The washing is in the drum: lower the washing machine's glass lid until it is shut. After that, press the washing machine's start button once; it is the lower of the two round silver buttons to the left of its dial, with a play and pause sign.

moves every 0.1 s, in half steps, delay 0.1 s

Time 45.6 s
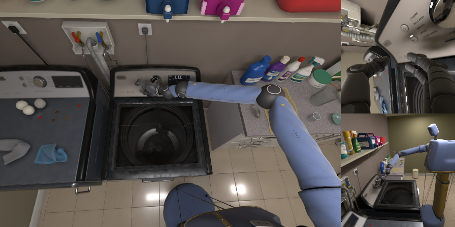C567 R461736398428553545554583487040t500468676i515531678m485530678e627657339

R490504502
R482510508
R472520516
R468528527
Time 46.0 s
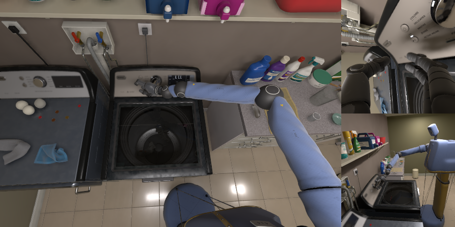C567 R460737399428553545554583487040t500468676i515531678m485530678e625658339

R474532531
R482528530
R491522530
R495516524
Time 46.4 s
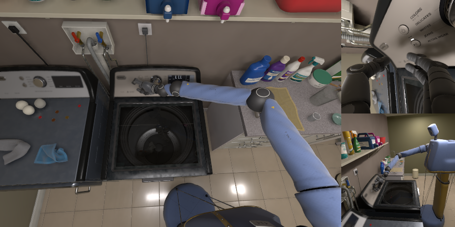C567 R454744406428553545554583487040t500468676i515531678m485530678e617662337

R499514518
R499512513
R498508510
R497504508
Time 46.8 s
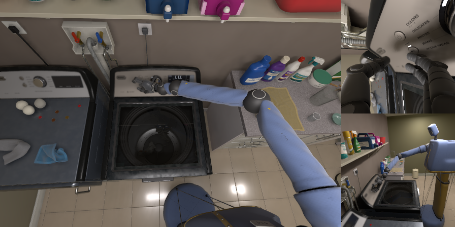C567 R454748411428553545554583487040t500468676i515531678m485530678e614665336

hold
hold
R499494492t500497500i500505500m500504500
R498486481t500488500i500516500m500512500
